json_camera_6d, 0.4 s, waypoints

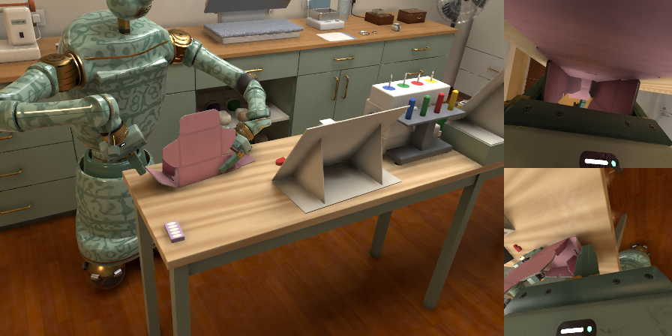R -309 5 1237, 34 71 61, -86 50 -10, 0. L -126 -22 1432, -71 67 -22, 62 43 -66, 104. Base. Camera 1515, 5 -85 -52
{"right": {"position": [-0.309, 0.005, 1.237], "rotation": [0.379, 0.490, -0.785, -0.860, 0.499, -0.104], "gripper": 0.000}, "left": {"position": [-0.126, -0.022, 1.432], "rotation": [0.345, 0.600, 0.722, 0.617, 0.435, -0.656], "gripper": 0.104}, "base": [0.000, 0.000, 0.000]}

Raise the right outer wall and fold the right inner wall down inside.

{"right": {"position": [-0.285, -0.018, 1.246], "rotation": [0.471, 0.259, -0.843, -0.816, 0.492, -0.304], "gripper": 0.000}, "left": {"position": [-0.127, -0.020, 1.432], "rotation": [0.357, 0.596, 0.719, 0.612, 0.432, -0.662], "gripper": 0.110}, "base": [0.000, 0.000, 0.001]}
